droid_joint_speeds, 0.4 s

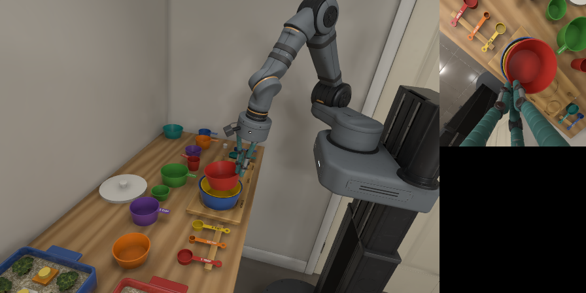R joints 62 -108 28 122 -19 31 141, 385 80 158, 10 -2 -99, 99 -7 11, 6. Torso joints 902. Base. Camera 315 812 608, 18 -88 -45, -97 -24 9

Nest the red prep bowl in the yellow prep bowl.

[0.09, -0.11, 0.13, 0.01, -0.14, -0.19, 0.26, 1.00, 0.000, 0.000, 0.000, 0.000]
